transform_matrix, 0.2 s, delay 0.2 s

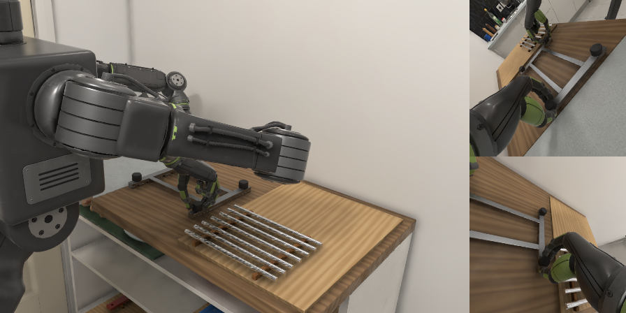R 380 -78 35, 0 0 -100, 91 -42 0, 22, tips 16 28 124, 24 66 125, 6 65 125, -10 43 56, -22 41 51. L 554 153 33, 0 -1 -100, 34 94 -1, 22, tips 16 -28 124, 24 -65 126, 6 -66 126, -10 -43 56, -22 -42 51. Base. Camera -285 -731 524, 72 59 -37, 65 -76 4
right matrix: 0.415 0.910 0.004 0.380 0.910 -0.415 0.000 -0.078 0.001 0.004 -1.000 0.035; gripper: 0.022; thumb: 0.016 0.028 0.124; index: 0.024 0.066 0.125; middle: 0.006 0.065 0.125; ring: -0.010 0.043 0.056; little: -0.022 0.041 0.051
left matrix: -0.942 0.335 -0.002 0.554 0.335 0.942 -0.007 0.153 0.000 -0.007 -1.000 0.033; gripper: 0.022; thumb: 0.016 -0.028 0.124; index: 0.024 -0.065 0.126; middle: 0.006 -0.066 0.126; ring: -0.010 -0.043 0.056; little: -0.022 -0.042 0.051
base: 0.000 0.000 0.000

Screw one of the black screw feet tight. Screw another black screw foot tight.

right matrix: -0.196 0.981 -0.005 0.381 0.981 0.196 0.000 -0.079 0.001 -0.005 -1.000 0.038; gripper: 0.033; thumb: 0.015 0.023 0.124; index: 0.024 0.072 0.125; middle: 0.006 0.071 0.125; ring: -0.010 0.041 0.061; little: -0.021 0.039 0.056
left matrix: -0.969 -0.247 -0.006 0.553 -0.247 0.969 0.002 0.154 0.005 0.004 -1.000 0.036; gripper: 0.033; thumb: 0.015 -0.022 0.124; index: 0.024 -0.072 0.125; middle: 0.006 -0.071 0.125; ring: -0.010 -0.040 0.062; little: -0.021 -0.039 0.056
